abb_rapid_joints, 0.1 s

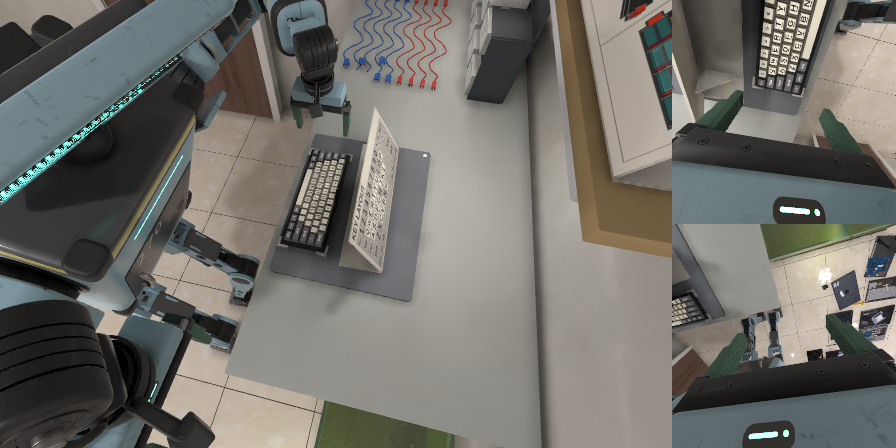R joints 19 136 37 120 141 -85 46, 344 -262 335, 0 0 -100, 0 -100 0, 110. L joints 147 79 -111 135 99 -93 -36, 347 344 148, 2 2 -100, -100 1 -2, 106. Torso joints 414. Base. Camera 530 -233 770, -12 46 -88, 97 24 -1
T_ROB_R: MoveAbsJ [19.0,136.1,36.6,119.6,141.1,-85.3,46.0], vmax, fine, tool0;
T_ROB_R: g_MoveTo 110.0;
T_ROB_L: MoveAbsJ [147.3,79.1,-111.2,135.0,99.3,-93.5,-35.7], vmax, fine, tool0;
T_ROB_L: g_MoveTo 106.5;
Set_torso [414.4];
Set_base [0.0,0.0,0.0];

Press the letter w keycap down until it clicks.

T_ROB_R: MoveAbsJ [19.2,136.1,36.7,119.5,141.3,-85.6,46.0], vmax, fine, tool0;
T_ROB_L: MoveAbsJ [149.9,77.3,-112.0,135.2,99.9,-96.3,-34.0], vmax, fine, tool0;
T_ROB_L: g_MoveTo 110.0;
Set_torso [413.0];
Set_base [-0.1,0.0,0.0];
